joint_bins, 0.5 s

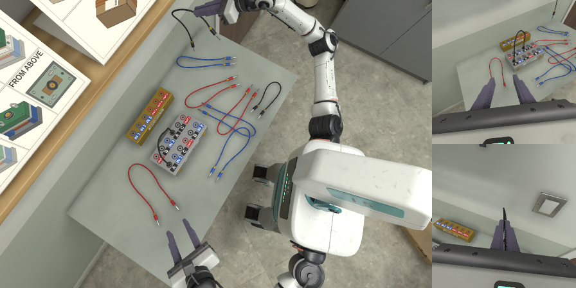R joints 123 78 -89 85 -96 65 10, 589 -536 376, 87 -4 -50, -4 -100 0, 4. L joints 83 61 -36 116 -84 91 16, 467 211 317, 54 -46 -71, -64 -77 0, 50. Torso joints 325. Base. Camera 372 87 1085, 6 -22 -97, -97 -23 0

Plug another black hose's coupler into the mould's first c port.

128 128 128 128 128 128 128 0 128 128 128 128 128 128 128 100 128 128 128 128
